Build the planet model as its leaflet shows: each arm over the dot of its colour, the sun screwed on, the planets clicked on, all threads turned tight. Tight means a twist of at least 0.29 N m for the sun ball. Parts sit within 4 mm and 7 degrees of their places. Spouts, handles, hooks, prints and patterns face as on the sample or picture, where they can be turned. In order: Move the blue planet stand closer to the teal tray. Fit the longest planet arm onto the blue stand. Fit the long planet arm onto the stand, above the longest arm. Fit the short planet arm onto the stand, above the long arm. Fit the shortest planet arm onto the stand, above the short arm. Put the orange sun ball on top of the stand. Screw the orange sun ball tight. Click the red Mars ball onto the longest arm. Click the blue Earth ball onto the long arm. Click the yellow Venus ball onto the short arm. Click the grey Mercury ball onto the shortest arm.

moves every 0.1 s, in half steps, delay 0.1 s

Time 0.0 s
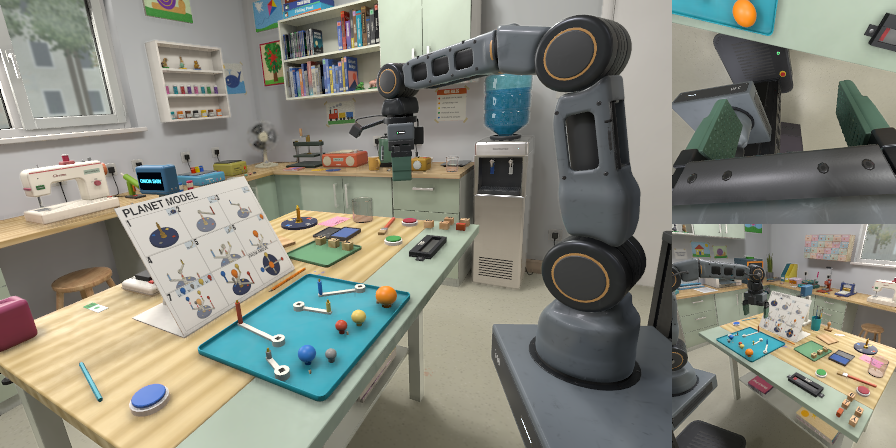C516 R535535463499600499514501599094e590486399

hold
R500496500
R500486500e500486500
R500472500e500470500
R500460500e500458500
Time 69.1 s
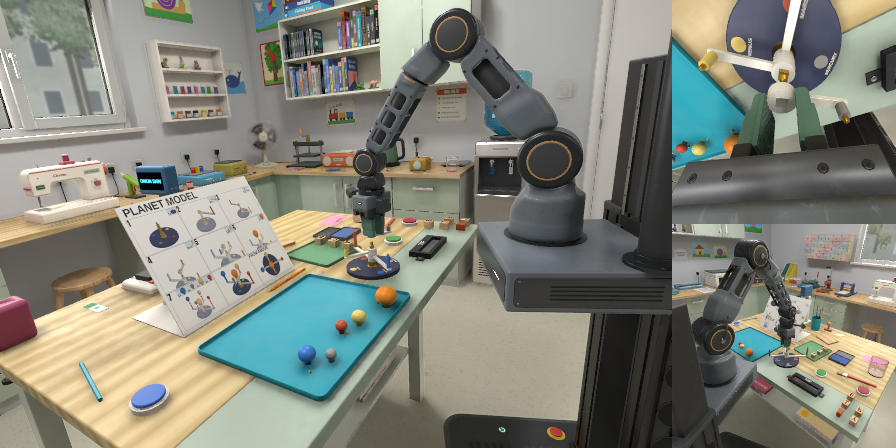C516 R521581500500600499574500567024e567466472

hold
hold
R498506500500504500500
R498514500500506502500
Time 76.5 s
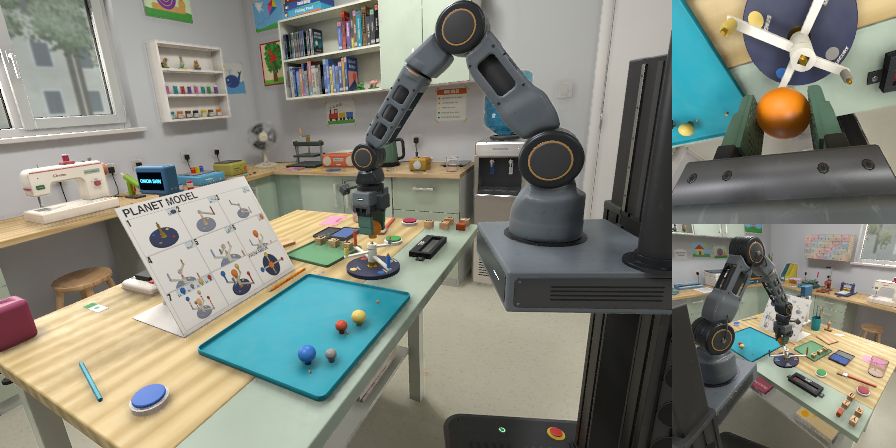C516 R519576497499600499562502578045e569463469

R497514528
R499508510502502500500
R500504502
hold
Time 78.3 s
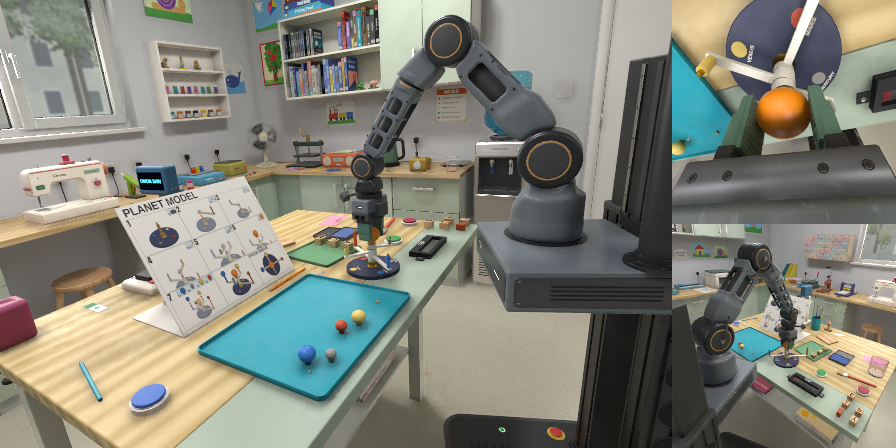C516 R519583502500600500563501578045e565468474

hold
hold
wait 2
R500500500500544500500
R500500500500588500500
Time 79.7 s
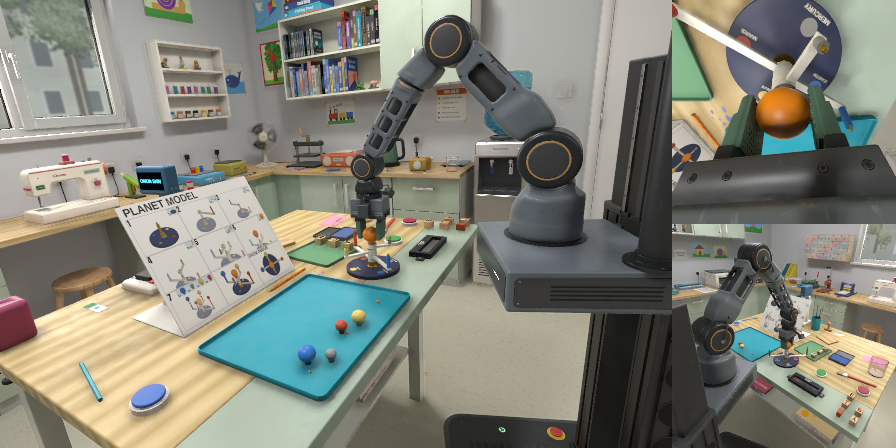C516 R519583502500600500583500445044e565468474

R500500500500610500500
R500500500500610500510
R500500500500612500500
R500500500500604500500
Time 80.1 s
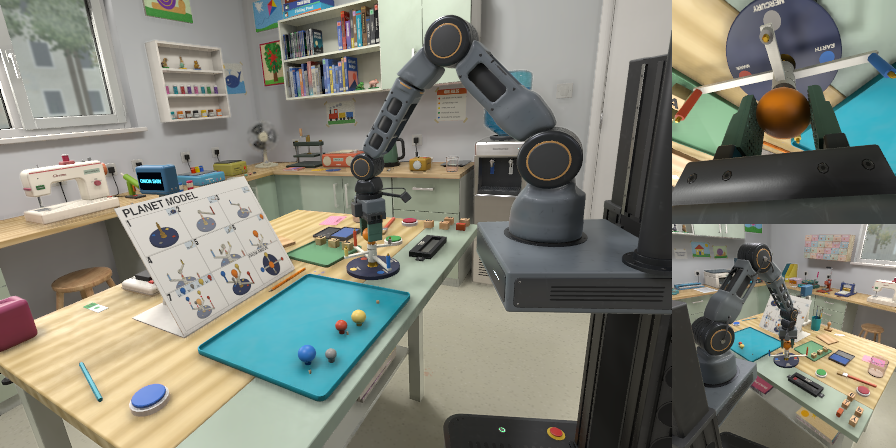C516 R519583502500600500519500402044e565468474

R500500500500566500500
hold
R500500500500490500500
R500500500500470500500
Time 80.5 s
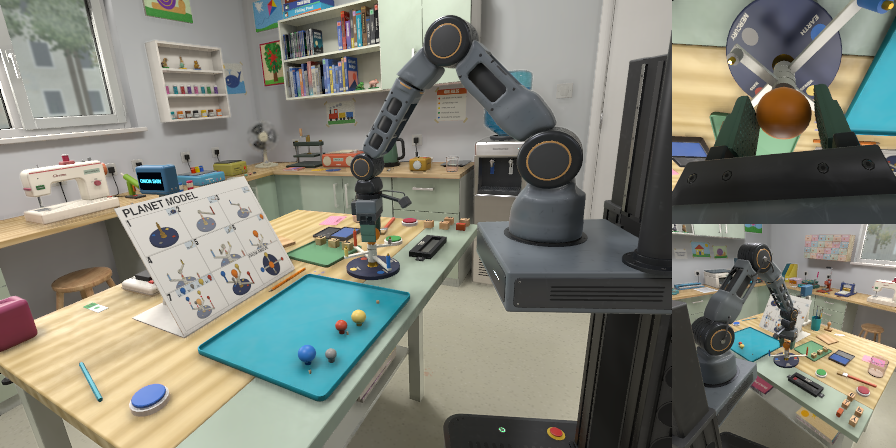C516 R519583502500600500471500404054e565468474

R500500500500462500500
R500500500500460500500
R500500500500460500500
R500500500500458500500
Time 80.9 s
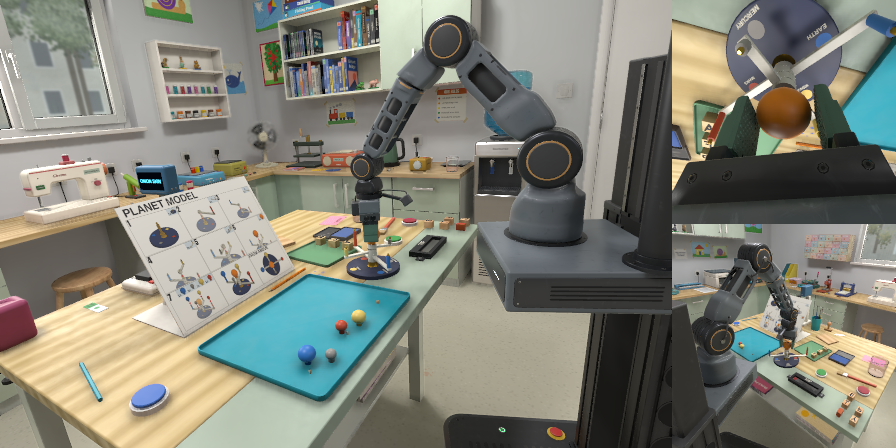C516 R519583502500600500494500400055e565468474

R500500500500432500500
R500500500500404500500
R500500500500388500500
R500500500500386500500
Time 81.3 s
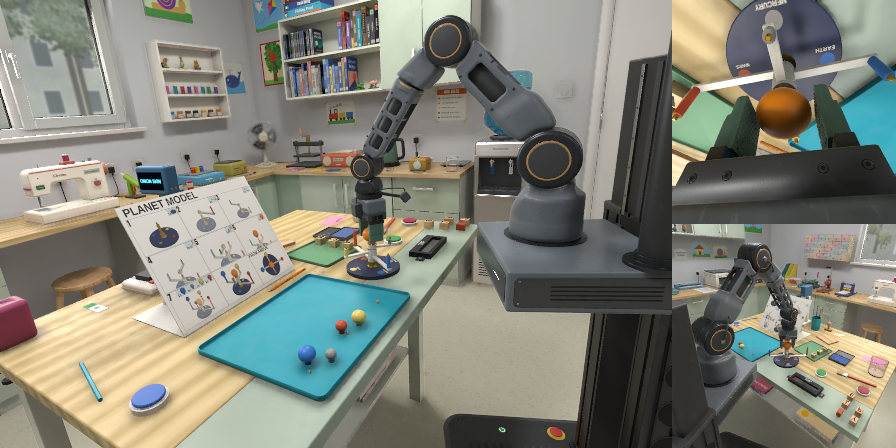C516 R519583502500600500550500413055e565468474

R500500500500386500500
R500500500500386500500
R500500500500384500500
R500500500500384500500
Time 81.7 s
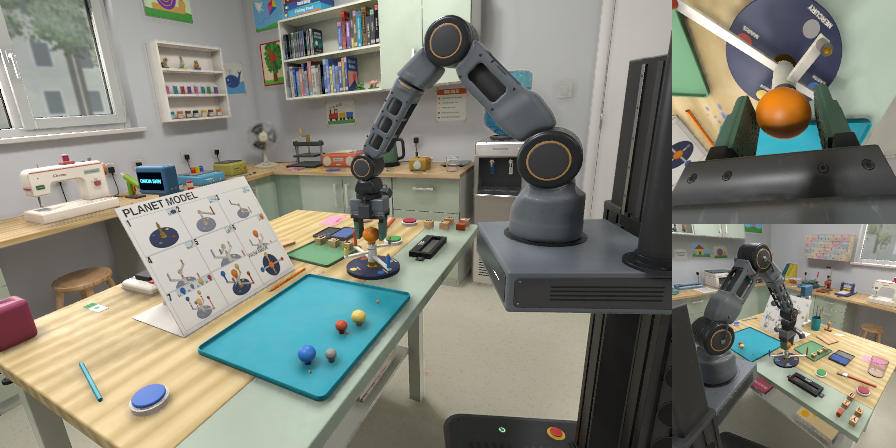C516 R519583502500600500598500478055e565468474

R500500500500386500500
R500500500500386500500
R500500500500386500500
R500500500500386500500
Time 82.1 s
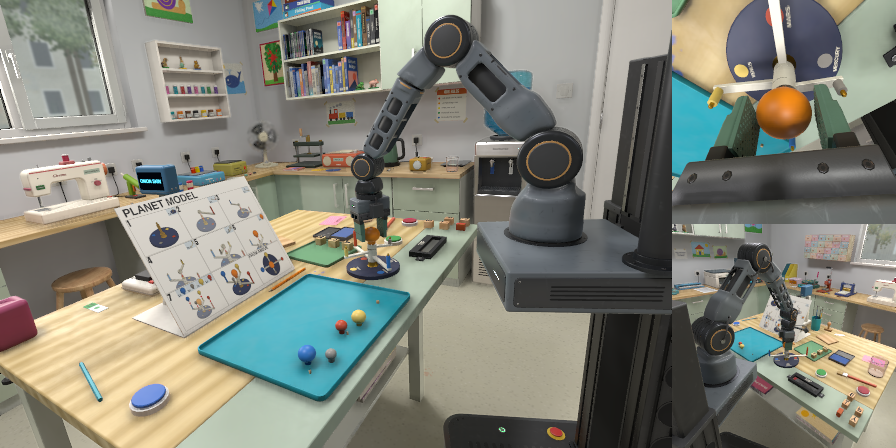C516 R519583502499600500588501548055e565468474

R500500500500384500500
R500500500500384498500
R500500500500386498500
R500500500500386500500
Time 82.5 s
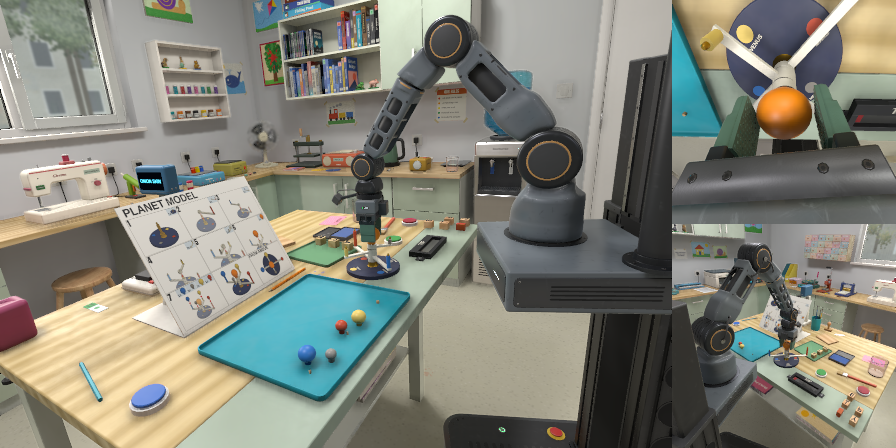C516 R519583502500600500523501597055e565468474

R500500500500386500500
R500500500500384500500
R500500500500384500500
R500500500500386500500
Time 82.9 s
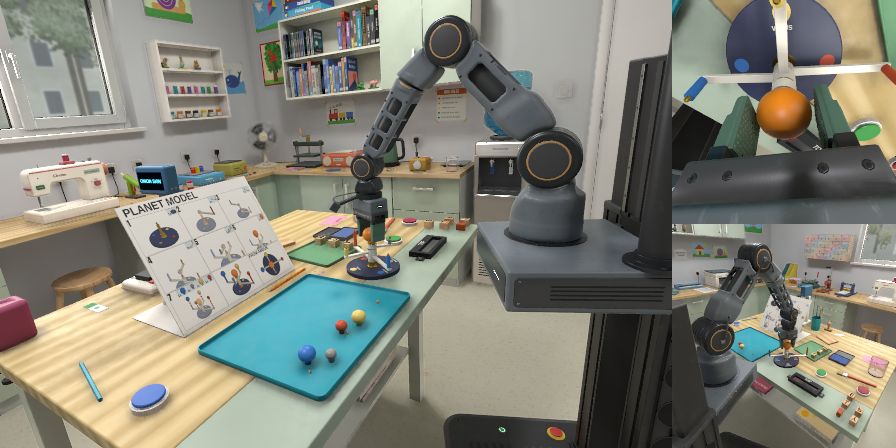C516 R519583502500600500444500583055e565468474

R500500500500386500500
R500500500500384500500
R500500500500386500500
R500498500500386500460
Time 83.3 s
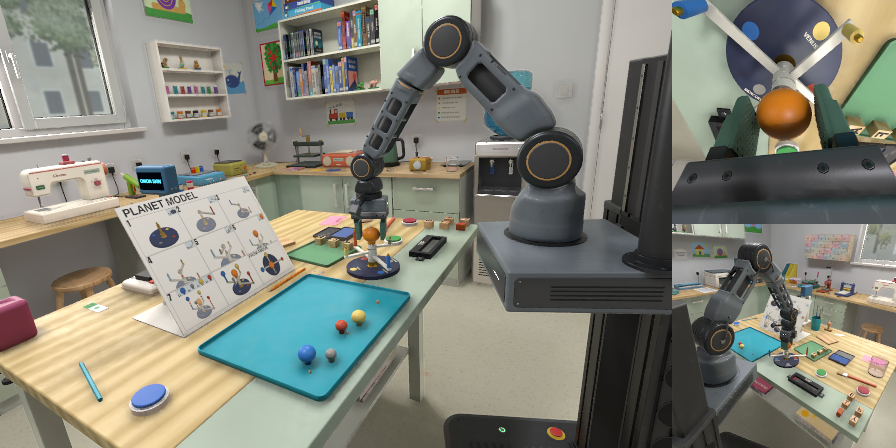C516 R519583502500600500400500505055e565468474

R500498500500384500460
R500500500500392500460
R500500500500432500500
R500500500500474500460
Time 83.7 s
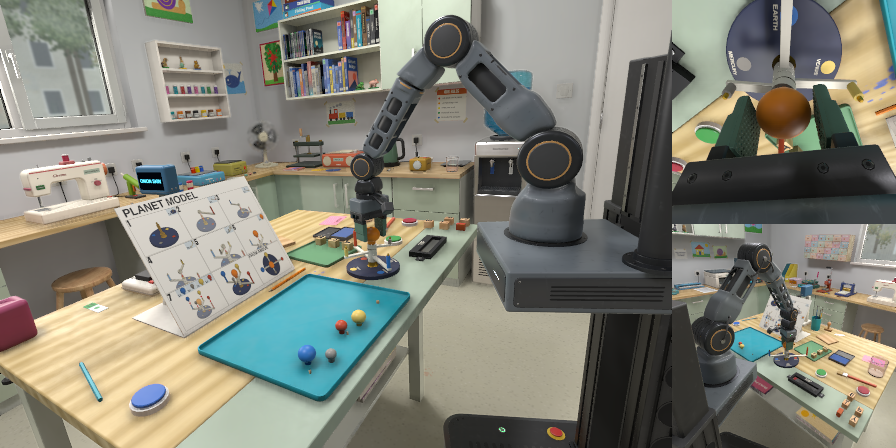C516 R519583502500600500425500434046e565468474

R500500500500496500490
R500500500500500500490
R500500500500500500490
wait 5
R500500500500546500500
R500500500500592500500
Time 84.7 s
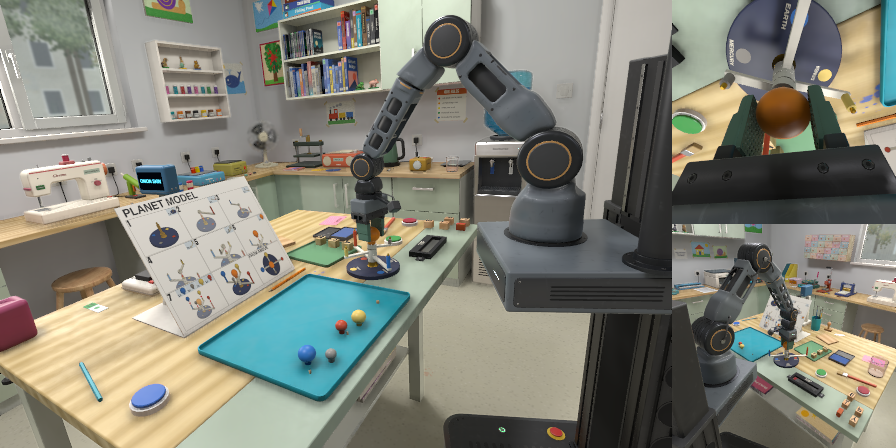C516 R519583502500600500429500430044e565468474

R500500500500614500500
R500500500500614500500
R500500500500614500500
R500500500500614500500
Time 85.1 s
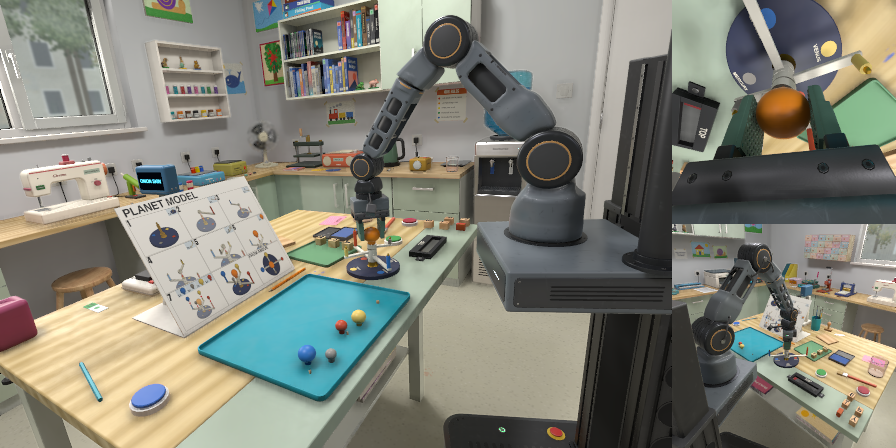C516 R519583502500600500400500495044e565468474

R500500500500616500500
R500500500500616500500
R500500500500614500500
R500500500500610500500
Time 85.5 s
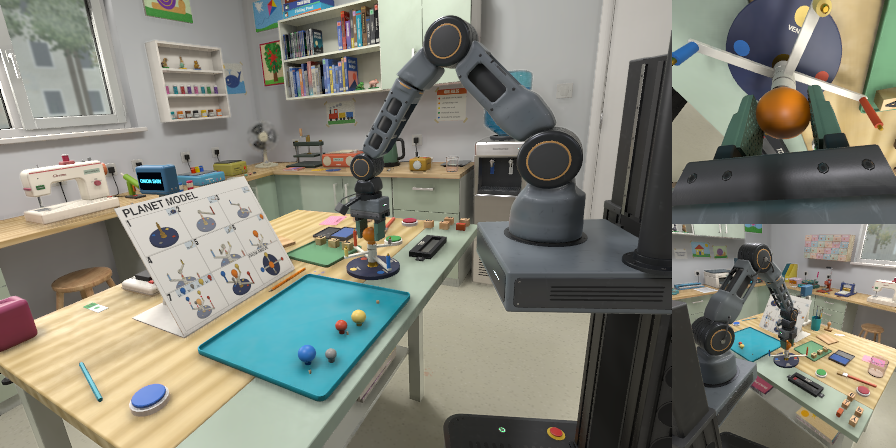C516 R519583502500600499429500570044e565468474

R500500500500584500500
R500500500500556500500
R500500500500542500500
R500500498500538500500
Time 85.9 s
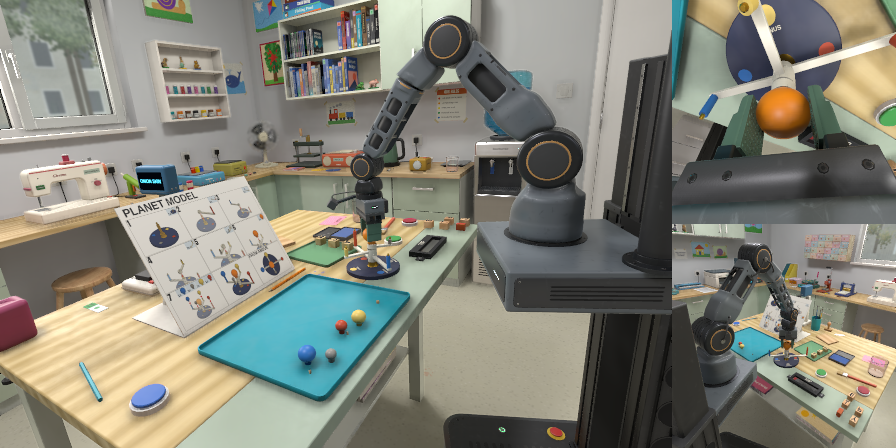C516 R519583502500600499483501598044e565468474

R500500498500538500500
R500500498500542500500
R500500500500568500500
R500500500500596500500
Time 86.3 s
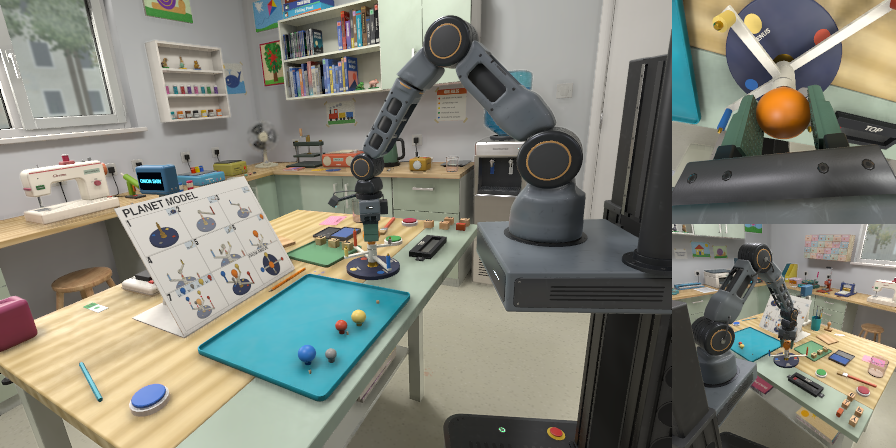C516 R519583502500600499512501599044e565468474

R500502500500612500500
R500502500500614500500
R500502500500614500500
R500502500500614500500
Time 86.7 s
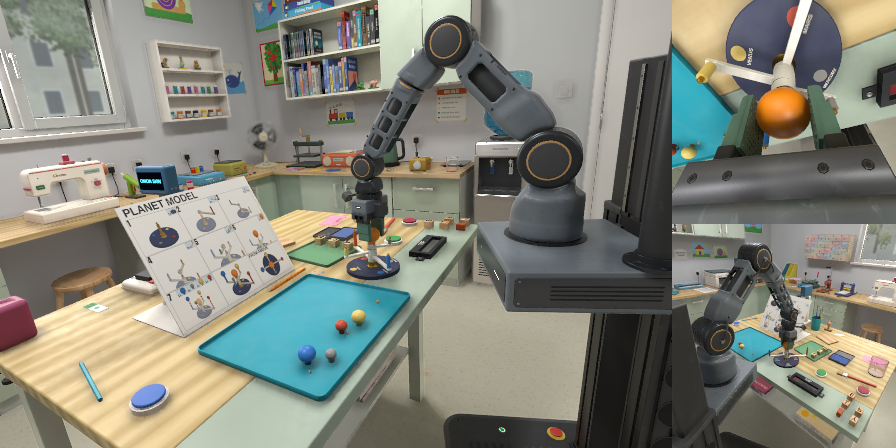C516 R519583502500600499576501565044e565468474

R500502500500614500500
R498502500500616500500
R498502500500614500500
R498502500500614500500
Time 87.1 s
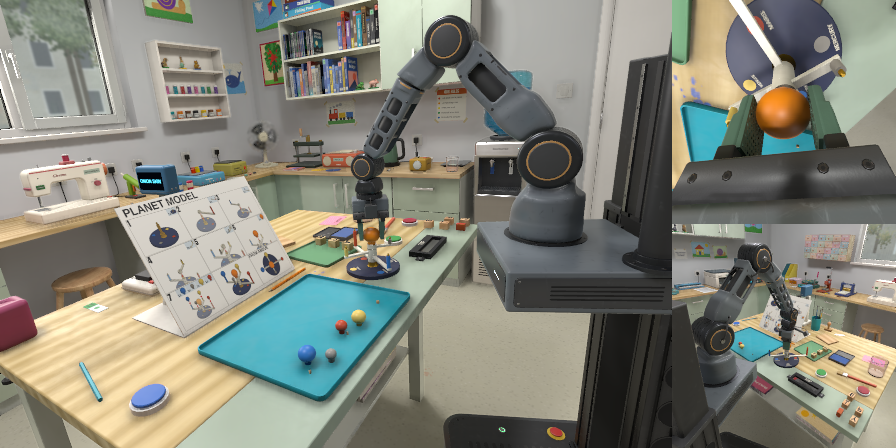C516 R519583502500600500599500488044e565468474

R500502500500614500500
R500502500500610500500
R500502500500586500500
R500502500500558500500
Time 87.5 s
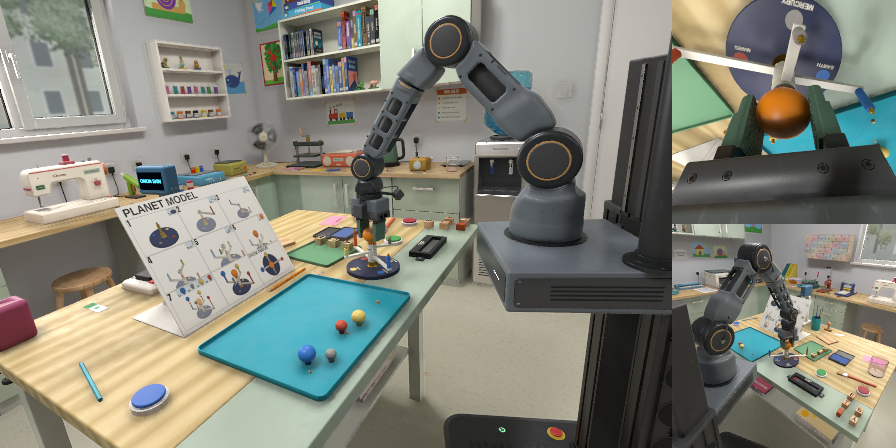C516 R519583502500600500560500420044e565468474

R500502500500542500500
R500502500500538500500
R500502500500536500500
R500502500500542500510
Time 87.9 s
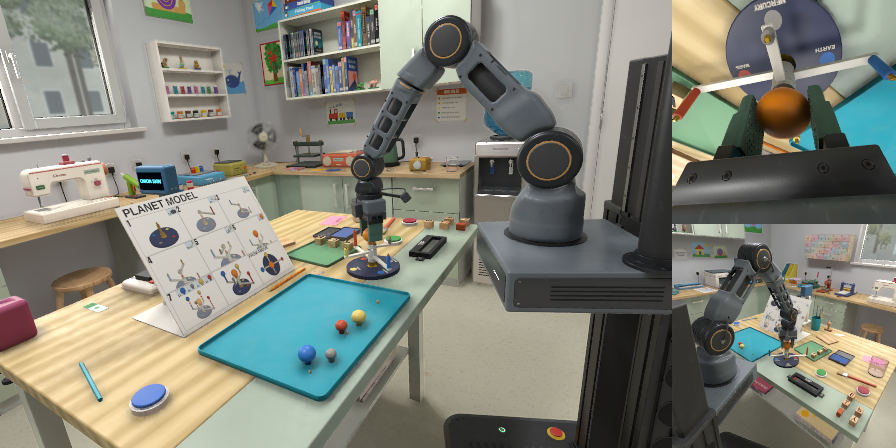C516 R519583502500600500527500404044e565468474

R500502500500568500500
R500502500500588500500
R500502500500566500500
R500502500500520500500
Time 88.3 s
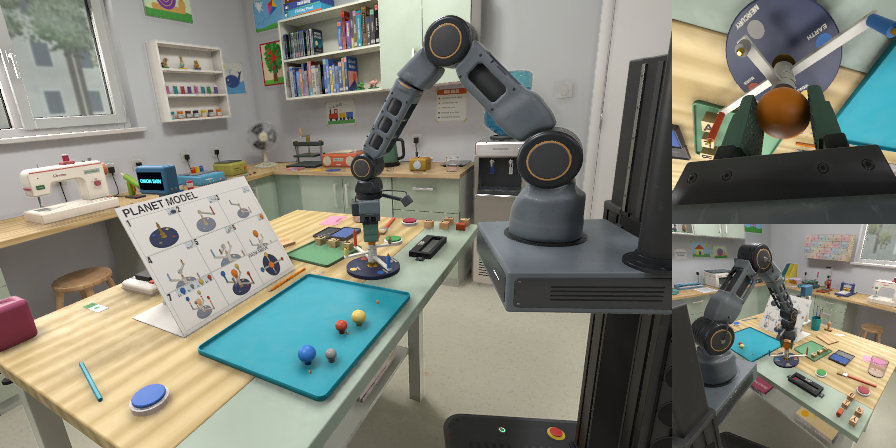C516 R519583502500600500482500402044e565468474

R500500500500458500500
R500500500500412500500
R500500500500390500500
R500500500500386500500
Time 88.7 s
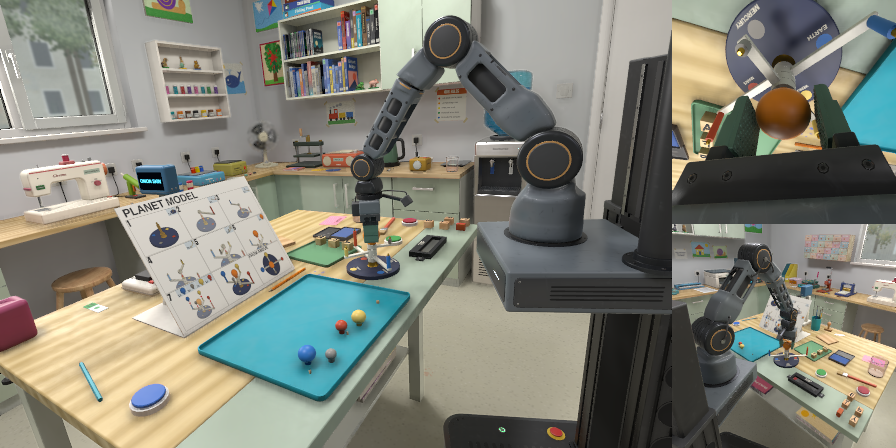C516 R519584502500600500511500401054e565468474

R500500500500384500500
R500500500500384500500
R500500500500384500500
R500500500500386500500
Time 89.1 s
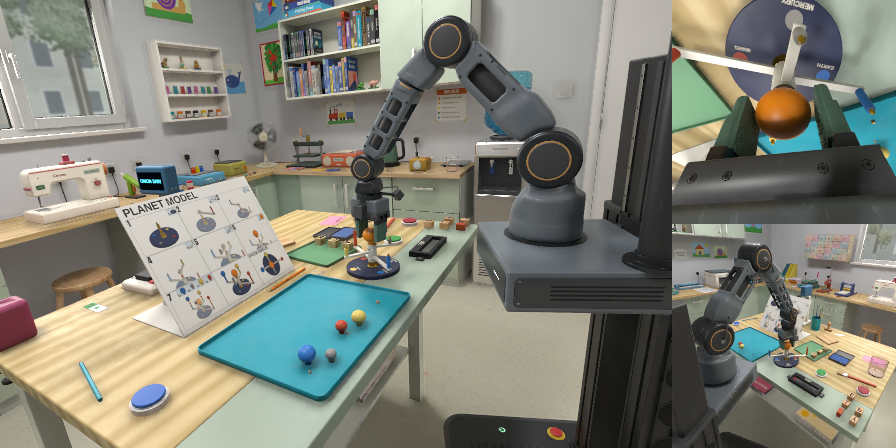C516 R519584502500600500581500442054e565468474

R500500500500386500500
R500500500500386500500
R500500500500386500500
R500500500500386500500
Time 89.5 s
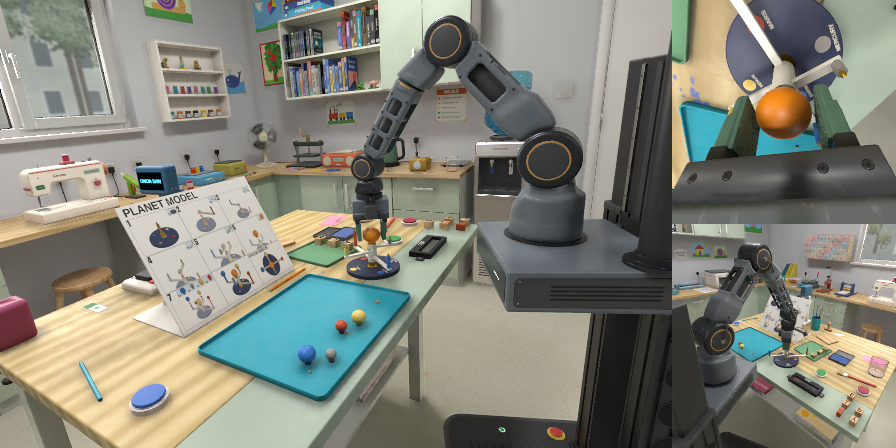C516 R519584502499600500600501510054e565468474

R500500502500384500500
R500500502500384498500
R500500500500386498500
R500500498500386500500
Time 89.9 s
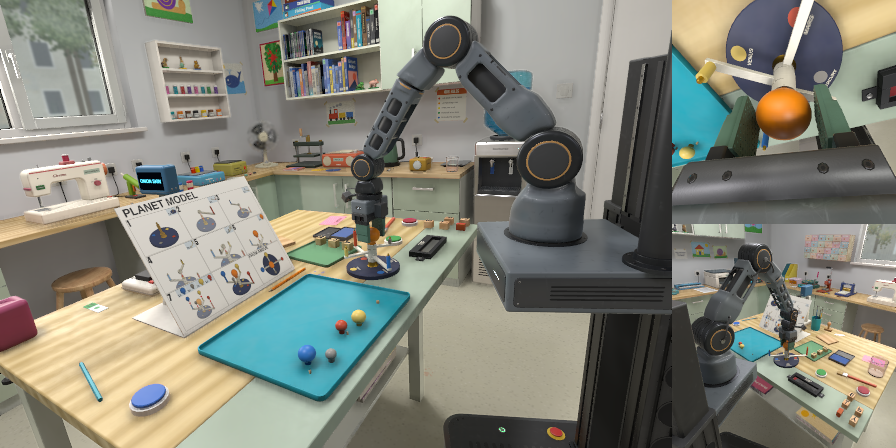C516 R519584502500600499560501580054e565469474

R500498500500386500500
R500498500500384500500
R500500500500384500500
R500500500500386500500
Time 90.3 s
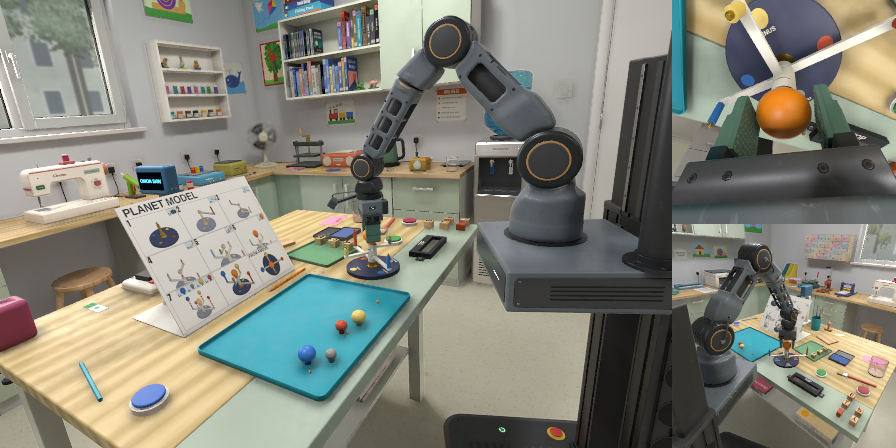C516 R519584502500600499472501596054e565468474

R500500500500386500500
R500500500500384500500
R500500500500384500500
R500500500500386500500
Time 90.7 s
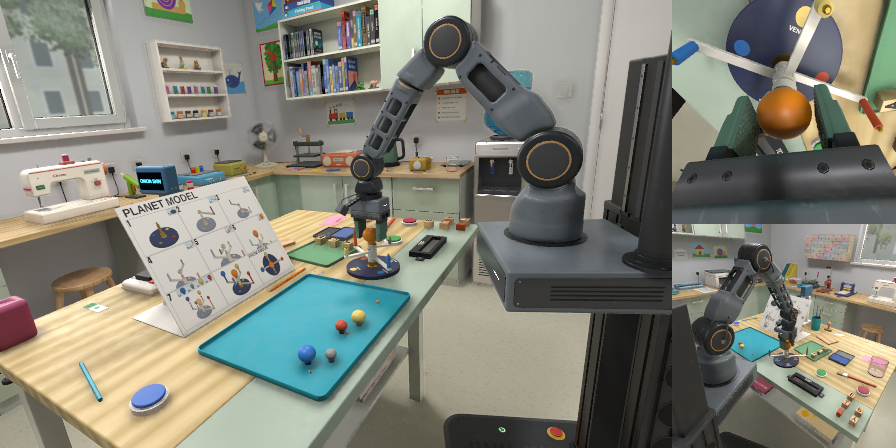C516 R519584502500600500410500544054e565468474

R500500500500386500500
R500500500500386500460
R500500500500386500460
R500500500500392500460
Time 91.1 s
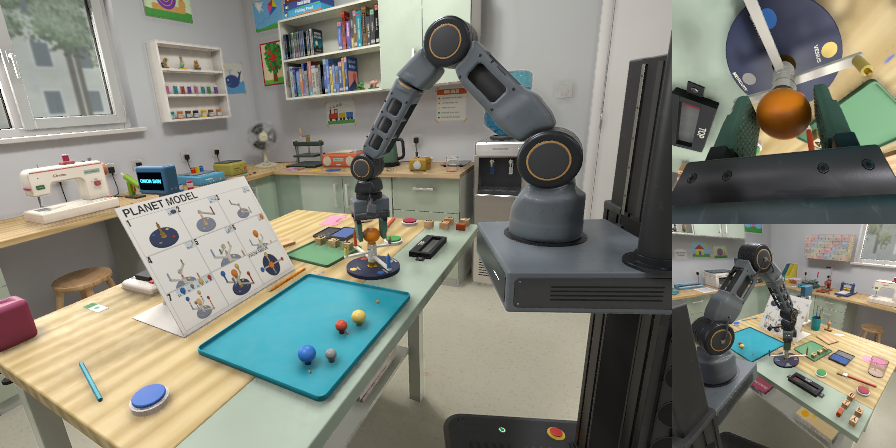C516 R519584502500600500407500464054e565468474

R500500500500430500500
R500500500500472500460
R500500500500496500490
R500500500500502500490
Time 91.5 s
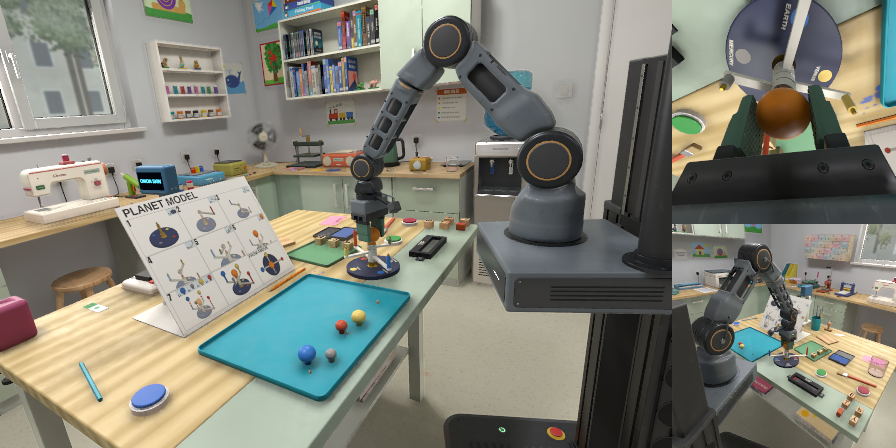C516 R519584502500600500429500429045e565468474

R500500500500502500490
hold
hold
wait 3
R500500500500546500500
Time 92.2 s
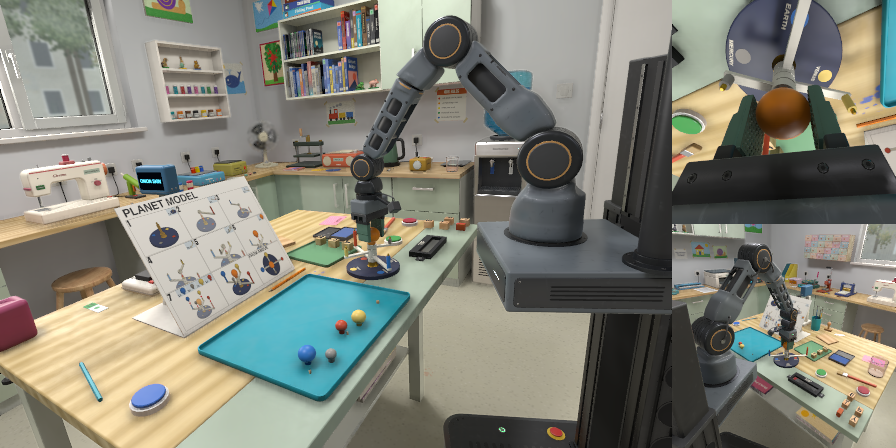C516 R519584502500600500429500430044e565468474

R500500500500592500500
R500500500500612500500
R500500500500614500500
R500500500500614500500
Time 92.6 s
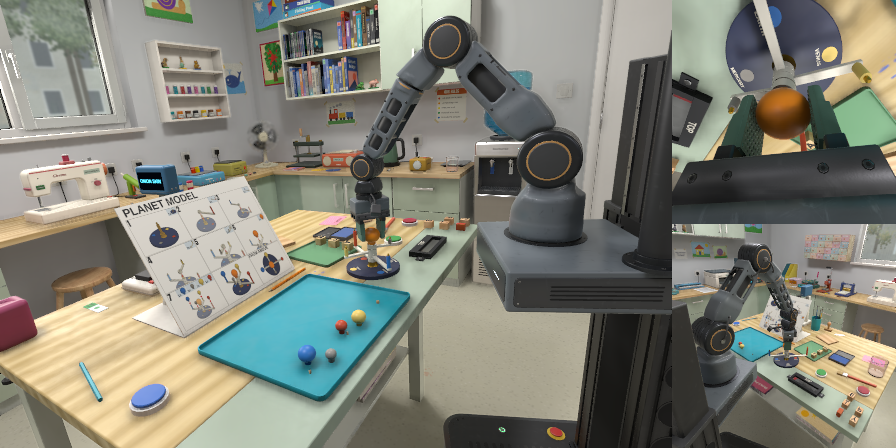C516 R519584502500600500401500484044e565468474

R500500500500614500500
R500500500500614500500
R500500500500612500500
R500500500500584500500
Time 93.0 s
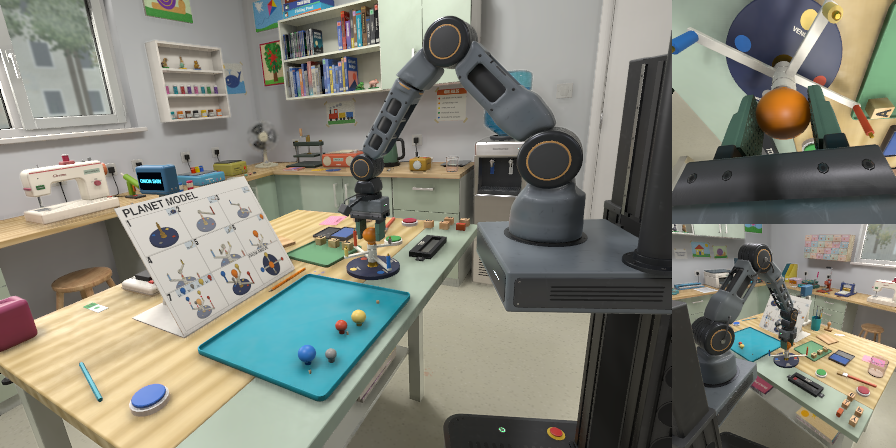C516 R519584502500600499428501569044e565469474

R500500500500556500500
R500500500500542500500
R500500500500538500500
R500500500500538500500
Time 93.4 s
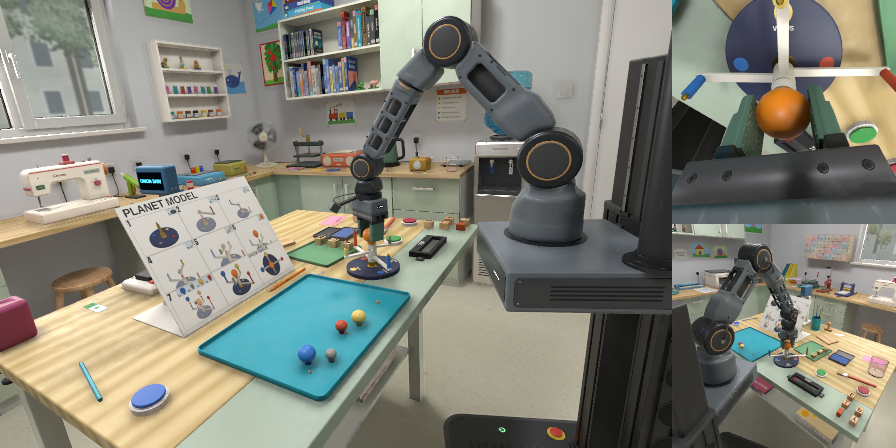C516 R519584502500600499456501590044e565469474

R500500500500542500500
R500500498500568500500
R500500498500596500500
R500500498500610500500
